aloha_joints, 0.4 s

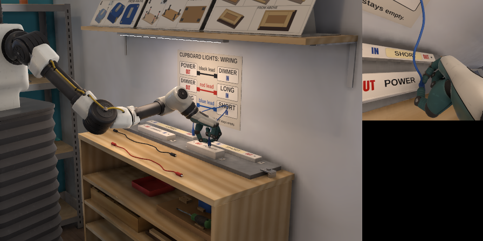R joints 15 43 77 8 -66 51, 472 -621 75, 5 -10 -99, 58 -81 11, 3, tips 18 33 107, 19 56 109, 7 45 63, -10 44 56, -22 42 51. Torso joints 438. Base. Camera -927 -1509 568, 78 57 -24, 59 -81 0
[0.260, 0.742, 1.341, 0.135, -1.149, 0.892, 0.03, 0.018, 0.033, 0.107, 0.019, 0.056, 0.109, 0.007, 0.045, 0.063, -0.010, 0.044, 0.056, -0.022, 0.042, 0.051, 0.438, 0.000, 0.000, 0.000]

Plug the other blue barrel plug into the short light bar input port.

[0.281, 0.729, 1.343, 0.248, -1.029, 1.070, 0.00, 0.018, 0.037, 0.103, 0.020, 0.047, 0.103, 0.007, 0.045, 0.063, -0.010, 0.043, 0.056, -0.021, 0.042, 0.051, 0.438, 0.000, 0.000, 0.000]
